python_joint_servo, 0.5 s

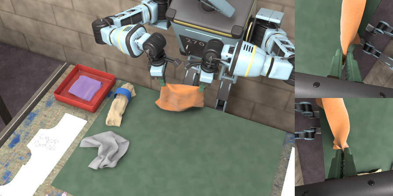R joints 123 28 -75 105 104 -98 -24, 447 -69 1043, -4 15 -99, 97 24 -1, 4. L joints 136 35 -88 118 108 -86 9, 407 89 1042, 3 -13 -99, -97 -26 1, 8. Torso joints 394. Base. Camera 1406 369 2158, -58 -31 -75, -44 90 -3
right.servo_j([2.149, 0.492, -1.307, 1.839, 1.808, -1.703, -0.417])
right.gripper.move(0.004)
left.servo_j([2.371, 0.608, -1.528, 2.061, 1.889, -1.507, 0.160])
left.gripper.move(0.008)
torso.move(0.394)
base.move(0.000, 0.000, 0.000)

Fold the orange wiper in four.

right.servo_j([2.126, 0.432, -1.356, 1.698, 1.763, -1.697, -0.509])
left.servo_j([2.310, 0.605, -1.559, 1.959, 1.851, -1.512, 0.055])
left.gripper.move(0.006)
